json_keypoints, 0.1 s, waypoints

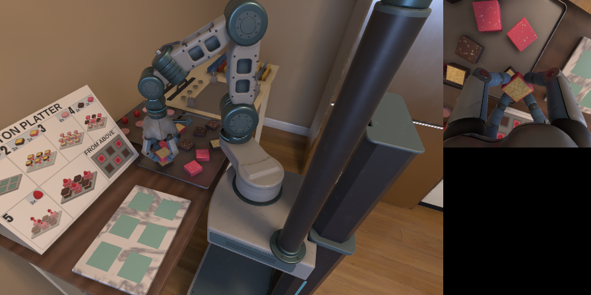R 399 -7 81, 0 -1 -100, 37 93 -1, 43, tips 0 -31 157, 32 0 157, 0 32 157, -31 0 157. Base. Camera 19 500 645, 24 -72 -66, -93 -36 5
{"arm": {"points": [399.0, -6.5, 201.0, 387.1, -36.8, 81.3, 410.3, 22.1, 80.8], "thumb": [0.0, -30.8, 156.7], "index": [31.8, 0.0, 157.0], "middle": [0.0, 31.5, 157.2], "ring": [-31.2, 0.0, 156.9]}, "base": [0.0, 0.0, 0.000]}

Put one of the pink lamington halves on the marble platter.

{"arm": {"points": [394.3, 74.1, 199.6, 388.9, 50.1, 79.6, 400.0, 98.3, 79.7], "thumb": [0.0, -25.8, 154.8], "index": [23.6, 0.0, 154.1], "middle": [0.0, 22.6, 154.0], "ring": [-23.6, 0.0, 154.1]}, "base": [0.0, 0.0, -0.001]}
